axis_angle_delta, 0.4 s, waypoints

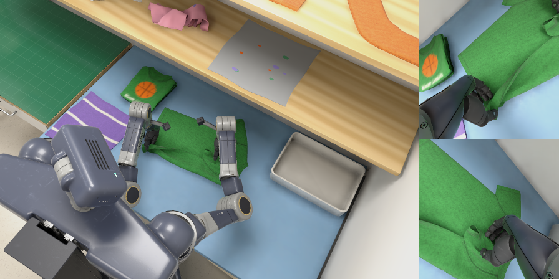R 565 -110 839, -47 -5 -88, 88 11 -47, 27, tips 15 25 124, 21 68 125, 4 68 126, -13 67 122, -27 68 110. L 462 154 833, -46 -6 -89, -88 -10 46, 28, tips 15 -25 125, 21 -68 125, 4 -68 125, -13 -66 122, -28 -68 110. Base. Camera -151 -395 2224, 47 22 -86, 50 -87 6

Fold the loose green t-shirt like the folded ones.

right position: 0.8 0.0 -0.1; rotation: 0.06 -1.00 0.00 5.3; gripper: 2.7; thumb: 0.0 0.0 0.0; index: 0.0 0.1 0.0; middle: 0.0 0.0 0.0; ring: 0.0 0.1 0.0; little: 0.0 0.2 0.0
left position: 0.8 0.0 0.0; rotation: 0.15 -0.99 -0.01 5.4; gripper: 2.7; thumb: 0.0 0.0 0.0; index: 0.0 -0.1 0.0; middle: 0.0 0.0 0.0; ring: 0.0 -0.2 0.0; little: 0.0 -0.2 0.0
base: 0.0 0.0 0.0
